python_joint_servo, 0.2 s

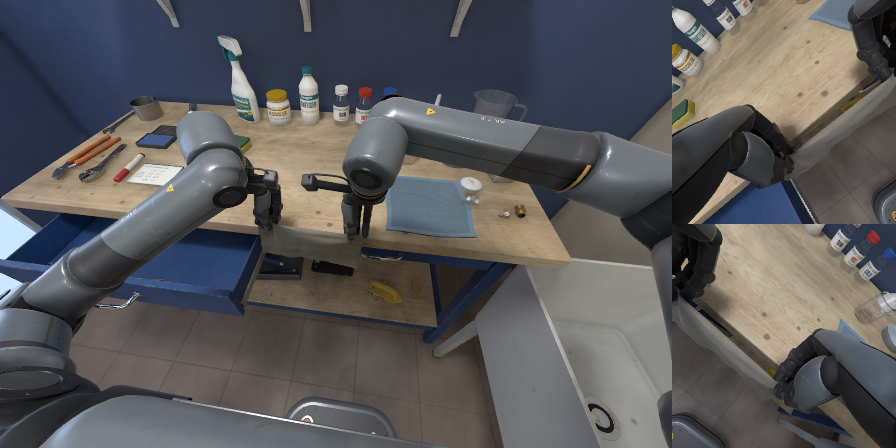R joints 82 47 -69 106 -106 84 -108, 452 24 224, -29 0 -96, 95 9 -29, 0, tips 17 43 122, 24 57 125, 6 55 123, -13 52 121. L joints 21 56 -16 138 57 -103 51, 454 204 223, -29 -1 -96, -95 9 29, 0, tips 18 -44 121, 25 -59 124, 6 -57 124, -13 -54 121. Torso joints 624. Camera 127 11 628, 65 9 -76, 14 -99 0
right.servo_j([1.437, 0.818, -1.205, 1.854, -1.851, 1.466, -1.888])
right.gripper.move(0.000)
right.move_thumb(0.017, 0.043, 0.122)
right.move_index(0.024, 0.057, 0.125)
right.move_middle(0.006, 0.055, 0.123)
right.move_ring(-0.013, 0.052, 0.121)
left.servo_j([0.370, 0.981, -0.284, 2.402, 0.996, -1.797, 0.883])
left.gripper.move(0.000)
left.move_thumb(0.018, -0.044, 0.121)
left.move_index(0.025, -0.059, 0.124)
left.move_middle(0.006, -0.057, 0.124)
left.move_ring(-0.013, -0.054, 0.121)
torso.move(0.624)

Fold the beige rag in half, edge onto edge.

right.move_thumb(0.018, 0.050, 0.120)
right.move_index(0.023, 0.050, 0.122)
right.move_middle(0.006, 0.054, 0.123)
left.servo_j([0.370, 0.981, -0.283, 2.402, 0.997, -1.797, 0.883])
left.move_thumb(0.019, -0.050, 0.119)
left.move_index(0.025, -0.054, 0.123)
left.move_middle(0.006, -0.055, 0.123)
